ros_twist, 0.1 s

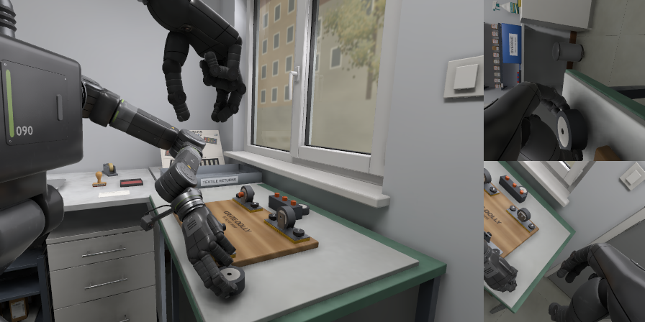R 416 -159 347, 0 0 -100, 82 58 0, 37, tips 15 21 124, 24 72 125, 6 73 125, -10 40 66, -22 39 59. L 446 -51 38, 64 3 -77, -5 100 0, 53, tips 15 -12 124, 24 -80 125, 6 -80 125, -10 -40 60, -21 -40 54. Base. Camera 467 -503 335, 1 99 -15, 100 0 2

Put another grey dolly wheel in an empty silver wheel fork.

right_twist: {linear: {x: 0.000, y: 0.000, z: 0.000}, angular: {x: 0.00, y: 0.00, z: 0.00}}
right_gripper: {position: 0.037}
right_thumb: {thumb_x: 0.000, thumb_y: 0.000, thumb_z: 0.000}
right_index: {index_x: 0.000, index_y: 0.000, index_z: 0.000}
right_middle: {middle_x: 0.000, middle_y: 0.000, middle_z: 0.000}
right_ring: {ring_x: 0.000, ring_y: 0.000, ring_z: 0.000}
right_little: {little_x: 0.000, little_y: 0.000, little_z: 0.000}
left_twist: {linear: {x: -0.001, y: 0.037, z: 0.126}, angular: {x: -0.08, y: 0.80, z: 0.20}}
left_gripper: {position: 0.038}
left_thumb: {thumb_x: 0.000, thumb_y: 0.000, thumb_z: 0.000}
left_index: {index_x: 0.000, index_y: 0.000, index_z: 0.000}
left_middle: {middle_x: 0.000, middle_y: 0.000, middle_z: 0.000}
left_ring: {ring_x: 0.000, ring_y: 0.000, ring_z: 0.000}
left_little: {little_x: 0.000, little_y: 0.000, little_z: 0.000}
cmd_vel: {linear: {x: 0.000, y: 0.000}, angular: {z: 0.00}}
